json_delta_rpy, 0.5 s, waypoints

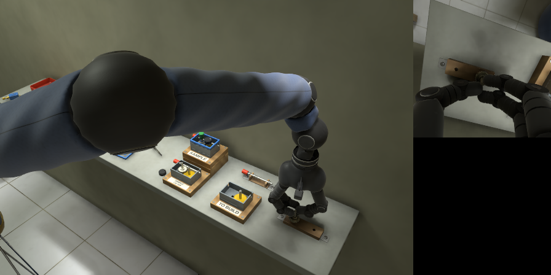R 623 -823 39, 1 1 -100, -24 97 1, 0, tips 0 -10 158, 15 11 160, -15 3 159. Base. Camera 0 -1021 758, 63 49 -60, 59 -81 -4

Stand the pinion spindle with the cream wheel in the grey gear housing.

{"arm": {"position": {"x": -5.2, "y": 1.8, "z": 18.9}, "rotation": {"roll": 0.0, "pitch": 0.1, "yaw": 0.0}, "thumb": {"thumb_x": 0.0, "thumb_y": 4.2, "thumb_z": -2.6}, "index": {"index_x": 0.0, "index_y": -5.0, "index_z": -2.0}, "middle": {"middle_x": 0.0, "middle_y": -1.8, "middle_z": -0.9}}}
